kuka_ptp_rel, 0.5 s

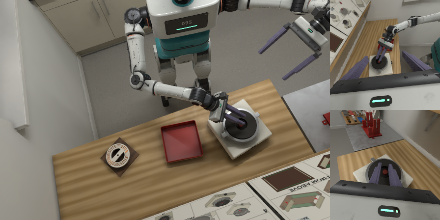R joints 73 8 -65 74 -107 51 -7, 606 161 158, 35 74 -58, 90 -43 -1, 26. L joints 102 63 -58 80 -53 93 -37, 488 266 407, 26 -74 -61, -95 -32 -2, 128. Torso joints 358. Base. Camera 899 -142 1181, -37 -3 -93, 17 98 -10

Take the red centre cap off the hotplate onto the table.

R: PTP_REL {A1 -0.18, A2 -0.45, A3 -0.11, A4 -1.07, A5 0.22, A6 -0.43, A7 -0.81}
L: PTP_REL {A1 -0.01, A2 -0.02, A3 0.00, A4 -0.06, A5 0.00, A6 0.02, A7 -0.03}
